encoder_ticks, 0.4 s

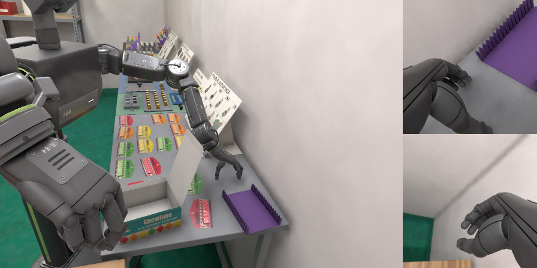R joints 139 61 -129 61 110 -68 -6, 570 -512 405, 0 0 -100, 100 0 0, 13, tips 13 26 105, 20 52 105, 5 52 105, -8 33 56, -18 32 50. L joints 85 23 -118 76 44 -51 106, 644 118 26, 9 -11 -99, -94 -34 -4, 72, tips 12 3 104, 18 -82 105, 4 -82 105, -11 -82 102, -23 -80 90. Torso joints 745. Base. Camera 721 -669 643, -21 85 -49, 96 27 6
3625,2743,584,2740,3299,1270,1979,13,13,26,105,20,52,105,5,52,105,-8,33,56,-18,32,50,3011,2304,702,2915,2547,1466,3251,72,12,3,104,18,-82,105,4,-82,105,-11,-82,102,-23,-80,90,745,0,0,2048

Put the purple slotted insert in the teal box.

3627,2743,583,2744,3297,1269,1981,13,13,26,105,20,52,105,5,52,106,-9,34,55,-18,32,50,2993,2165,710,2759,2617,1355,3203,72,12,3,104,18,-82,105,4,-82,105,-10,-83,102,-24,-82,89,745,0,0,2048
